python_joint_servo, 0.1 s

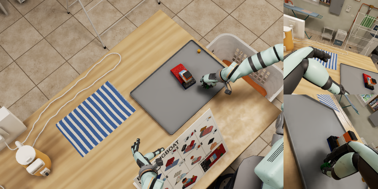R joints 11 110 -25 124 71 -37 63, 426 -406 33, 0 0 -100, 100 3 0, 8, tips 12 29 104, 21 50 106, 5 49 104. L joints 97 62 -51 95 119 -66 99, 547 42 362, -15 -84 -53, -98 6 19, 81, tips 13 10 103, 18 -89 104, 3 -90 105. Torso joints 224. Base. Camera 355 363 1701, 20 -35 -92, -94 -34 -8
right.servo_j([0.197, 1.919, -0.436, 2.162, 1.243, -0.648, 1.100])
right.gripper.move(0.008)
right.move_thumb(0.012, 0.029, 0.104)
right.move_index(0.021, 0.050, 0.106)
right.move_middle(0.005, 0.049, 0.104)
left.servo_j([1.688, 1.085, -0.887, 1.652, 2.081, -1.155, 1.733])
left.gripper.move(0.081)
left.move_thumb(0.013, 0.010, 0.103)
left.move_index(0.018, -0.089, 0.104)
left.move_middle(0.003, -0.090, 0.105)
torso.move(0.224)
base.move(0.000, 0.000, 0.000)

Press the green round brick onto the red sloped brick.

right.servo_j([0.224, 2.043, -0.430, 2.174, 1.323, -0.586, 1.083])
right.gripper.move(0.000)
right.move_thumb(0.014, 0.042, 0.100)
right.move_index(0.019, 0.041, 0.102)
right.move_middle(0.005, 0.045, 0.102)
left.servo_j([1.687, 1.086, -0.887, 1.653, 2.081, -1.155, 1.733])
left.move_middle(0.003, -0.089, 0.105)
